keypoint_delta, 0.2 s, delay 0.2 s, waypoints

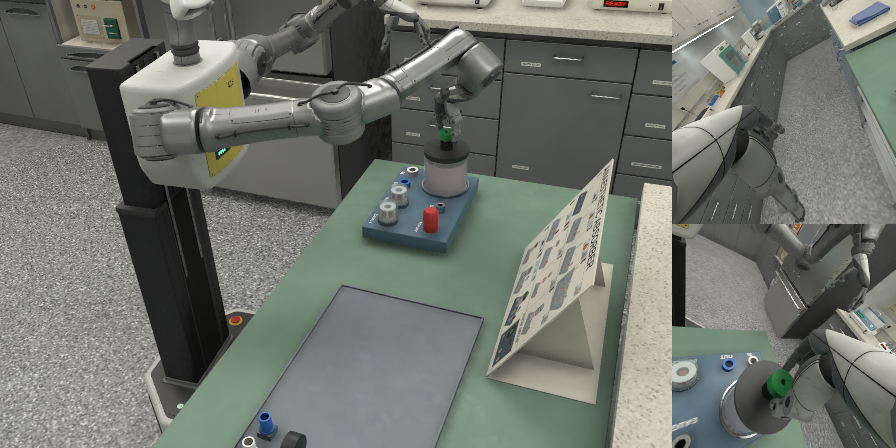R 225 761 1490, 0 100 0, -36 0 93, 26, tips 14 21 134, 16 81 135, 7 47 80, -11 44 71. L 154 681 1892, -1 100 0, -100 -1 -5, 104, tips 9 10 133, 25 -112 135, 7 -113 135, -11 -113 131. Base. Camera 954, -4 56 83, 100 7 0

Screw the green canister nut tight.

R500500498497500504500500495t500504500i500496500m500500500r500500499 L500499498500501501500500500 B500500500
